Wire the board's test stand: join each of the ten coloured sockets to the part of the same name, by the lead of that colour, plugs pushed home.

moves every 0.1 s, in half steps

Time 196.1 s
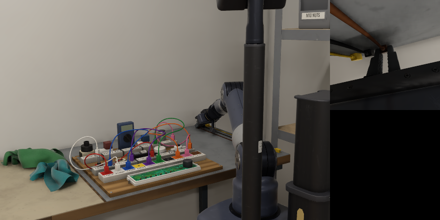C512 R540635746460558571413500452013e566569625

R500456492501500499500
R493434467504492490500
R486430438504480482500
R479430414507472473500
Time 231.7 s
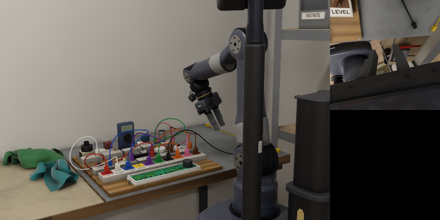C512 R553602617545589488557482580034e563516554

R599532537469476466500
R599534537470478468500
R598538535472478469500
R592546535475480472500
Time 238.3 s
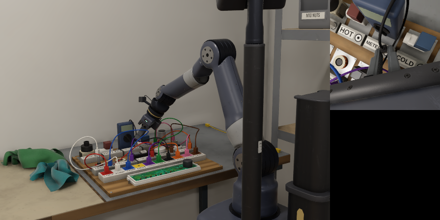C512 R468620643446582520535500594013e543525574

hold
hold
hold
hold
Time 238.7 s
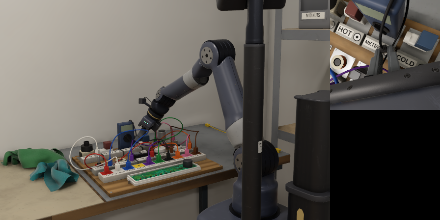C512 R468620643446582520535500594013e543525575

hold
hold
hold
R503506500
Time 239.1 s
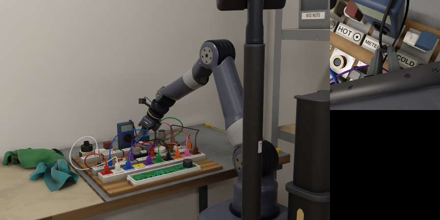C512 R468620643447582520535500594013e543525575

R504514499
R503516497
R501512499
R500514500
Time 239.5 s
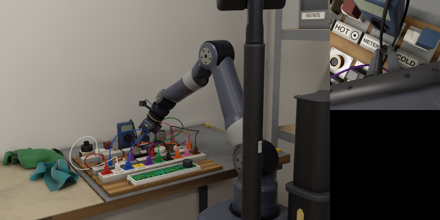C512 R468623643446582520535500594013e542526576

R501516499
R501516499
hold
hold
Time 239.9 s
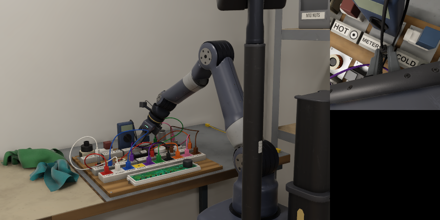C512 R468624643446582520535500594013e542526576

R500516500
R500520500
R500524500
R500526500
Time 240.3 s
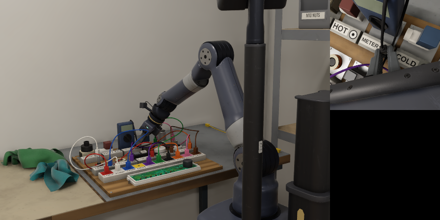C512 R468625643445581520535500594013e542527577

R500526500
hold
hold
R500512500
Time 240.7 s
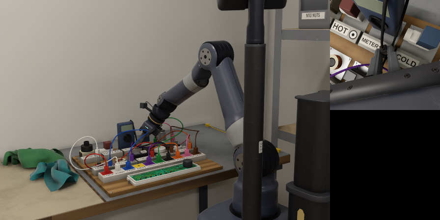C512 R468625643445581521535500594013e542527577

R500502500499500496510
R501500499
hold
hold
hold
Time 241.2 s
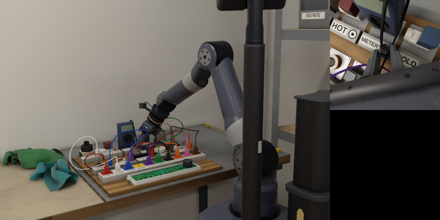C512 R468625643447582520535500594023e542527577

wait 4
R503498500
hold
hold
hold
R501498499500500500477
hold
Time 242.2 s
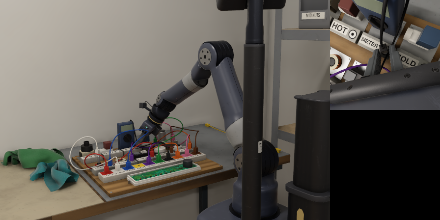C512 R468625643447582520535500594016e542526576

hold
hold
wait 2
R500494500
R500490500
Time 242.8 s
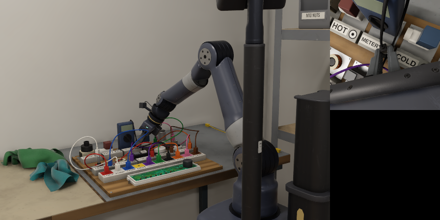C512 R468625643447582520535500594013e542526576

R501484499
R501478499
R501478499
R503486500
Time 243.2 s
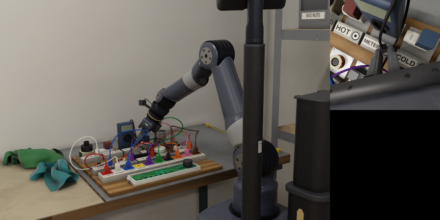C512 R468622643447582520535500594013e543526575

hold
hold
hold
R499502496501500504500
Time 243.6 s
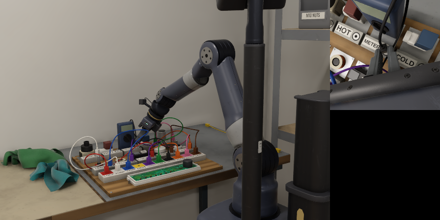C512 R468621643446582520535500594013e543526575

R494504494503500508500
R496504496
R501506499
R508504503501500501500
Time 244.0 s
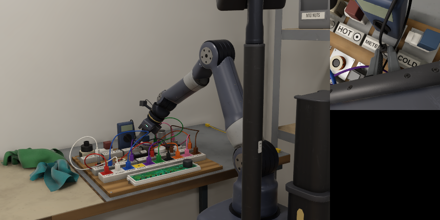C512 R467623643444580521535500593013e543526575

R516502507
R521498510
R525498511
R524498513
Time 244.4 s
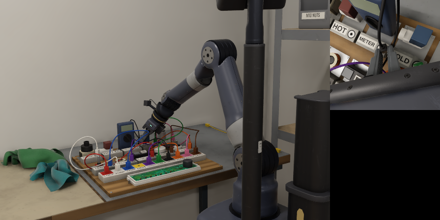C512 R471623645443579522535500593013e544525576

R521500510
R514500506
R504498501
R492498494
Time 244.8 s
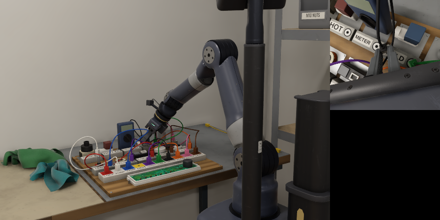C512 R473623646443579522536500593013e546525576

R482500487
R477500486
R479498487
R487498490
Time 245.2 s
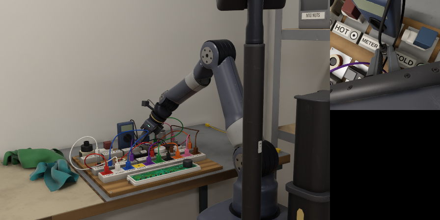C512 R469623644443579522536500593013e544525575

R494498494
hold
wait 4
R503502500
R503508500
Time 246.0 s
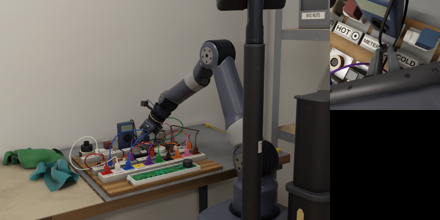C512 R468623643443579522535500593013e543526575

R501514499
R501516499
hold
hold
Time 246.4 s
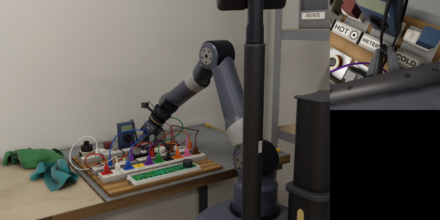C512 R468624643443579522535500594013e543526576

hold
R500514500
R500520500
R501524501
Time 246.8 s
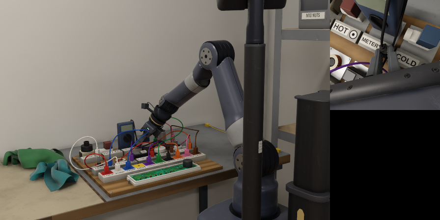C512 R468625643442579522535500594013e543526576

R501522501
R500522500
hold
hold
R500510500
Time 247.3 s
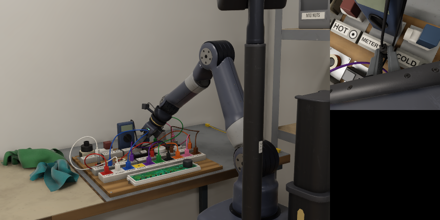C512 R468626643442578522535500594013e542526577

R501502501499500496510
R501500501
R501498499499500499500
R501498499
